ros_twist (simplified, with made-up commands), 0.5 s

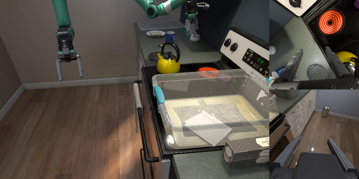R 534 -199 1112, 84 0 -54, 0 -100 0, 80. L 323 583 1169, -9 38 -92, 73 -61 -32, 66. Base. Camera 1316 -129 1522, -79 23 -56, 30 95 -3

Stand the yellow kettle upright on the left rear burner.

right_twist: {linear: {x: 0.000, y: 0.000, z: 0.000}, angular: {x: 0.00, y: 0.00, z: 0.00}}
right_gripper: {position: 0.080}
left_twist: {linear: {x: 0.000, y: 0.000, z: 0.000}, angular: {x: 0.00, y: 0.00, z: 0.00}}
left_gripper: {position: 0.066}
cmd_vel: {linear: {x: -0.290, y: -0.026}, angular: {z: -0.518}}
